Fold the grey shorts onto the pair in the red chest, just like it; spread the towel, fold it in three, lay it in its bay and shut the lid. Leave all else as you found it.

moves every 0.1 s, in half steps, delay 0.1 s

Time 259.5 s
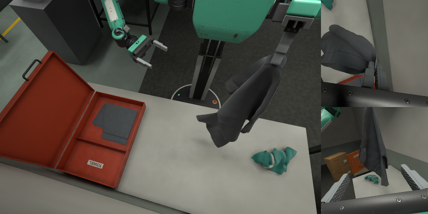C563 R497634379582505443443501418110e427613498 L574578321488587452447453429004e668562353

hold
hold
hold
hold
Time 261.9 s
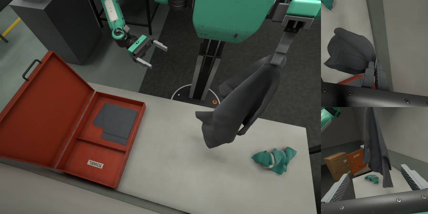C563 R497634379582505443443501418110e427613498 L574578321488587452447453429004e668562353

hold
hold
hold
hold
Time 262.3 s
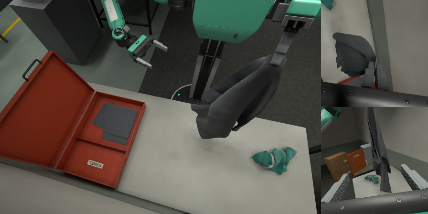C563 R497634379582505443443501418110e427613498 L574578321488587452447453429004e668562353

hold
hold
hold
hold
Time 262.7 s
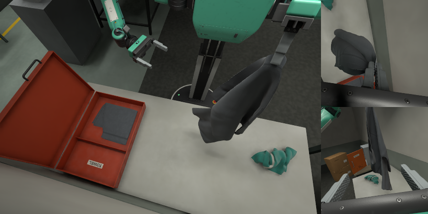C563 R497634379582505443443501418110e427613498 L574578321488587452447453429004e668562353

hold
hold
hold
hold
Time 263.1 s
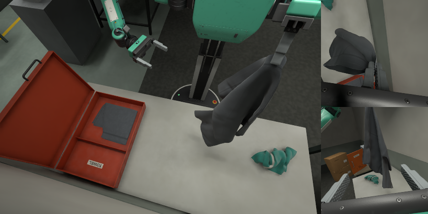C563 R497634379582505443443501418110e427613498 L574578321488587452447453429004e668562353

hold
hold
hold
hold
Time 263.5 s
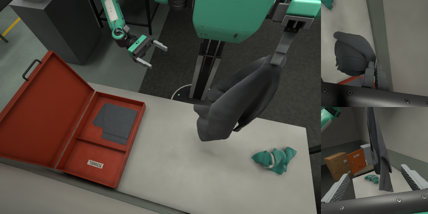C563 R497634379582505443443501418110e427613498 L574578321488587452447453429004e668562353

hold
hold
hold
hold
